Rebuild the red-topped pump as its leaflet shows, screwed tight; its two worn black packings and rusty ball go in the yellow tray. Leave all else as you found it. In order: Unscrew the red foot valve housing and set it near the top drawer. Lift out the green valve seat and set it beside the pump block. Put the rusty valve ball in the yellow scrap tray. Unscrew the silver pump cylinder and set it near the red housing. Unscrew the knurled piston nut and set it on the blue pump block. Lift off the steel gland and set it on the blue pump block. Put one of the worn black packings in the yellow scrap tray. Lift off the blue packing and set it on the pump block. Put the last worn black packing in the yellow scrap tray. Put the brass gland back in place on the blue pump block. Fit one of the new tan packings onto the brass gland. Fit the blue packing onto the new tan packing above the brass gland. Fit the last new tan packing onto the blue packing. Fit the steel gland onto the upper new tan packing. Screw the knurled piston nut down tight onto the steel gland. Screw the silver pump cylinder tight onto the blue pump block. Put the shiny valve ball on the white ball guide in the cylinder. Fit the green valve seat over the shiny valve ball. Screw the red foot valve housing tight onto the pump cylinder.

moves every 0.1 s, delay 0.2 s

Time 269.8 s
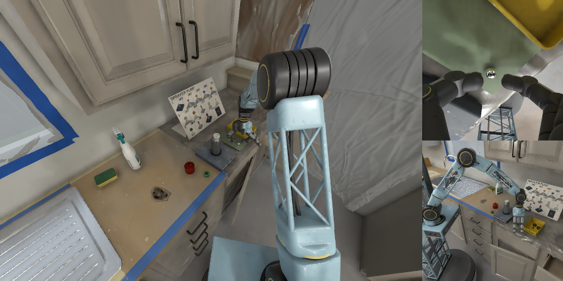C544 R546671425501600500600499495024t500475658i530622660m500523660r470624657e542532333 E510544

R500504499
R500503500
Rt500502500i500503497m500499500
Rt500505501m500496501
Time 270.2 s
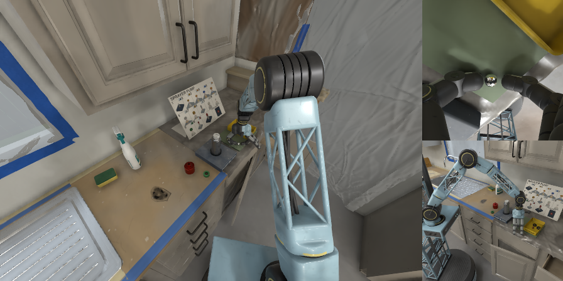C543 R546674425501600500600499495024t500475657i530622660m500522659r470624657e542533334 E510544

hold
Rm500496501
Rt500498500m500495500
Rm500495500
Rt500498500m500500501
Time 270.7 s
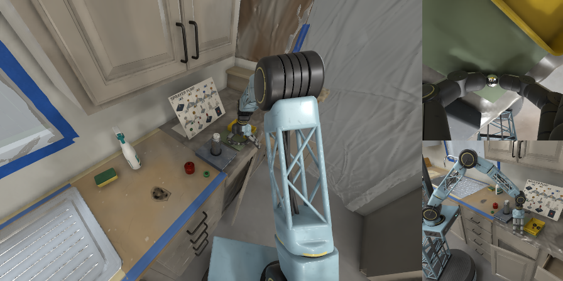C543 R546673425501600500600499495016t500479658i530621661m500518660r470624657e542533334 E510544

Rt500503499i500503498m500497498r500498502
Rt500507498i500499501m500493496r500494505
Rt500508497i500494505m500489495r500493506
Ri500492506r500492506
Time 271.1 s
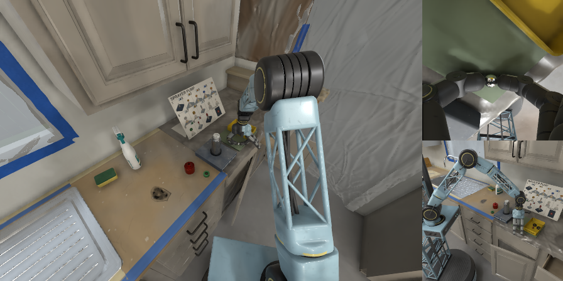C543 R546674425501600500600499495014t500478656i530622660m500516659r470622659e542533334 E510544

Rt500507497i500491507m500489495r500492506
Rt500508497i500493505r500492506
Ri500492505r500492505
Ri500494504m500489495r500492505
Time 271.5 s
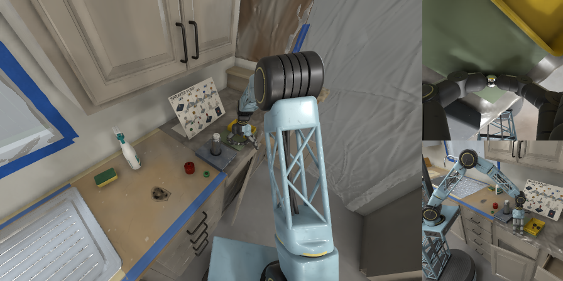C543 R546674425501600500600499495012t500479656i530613666m500515658r470613666e542533334 E510544

Ri500493505r500492505
R500499499i500492505r500492505
R500494499i500494504r500492504
R499484499500498501500i500496502r500494503
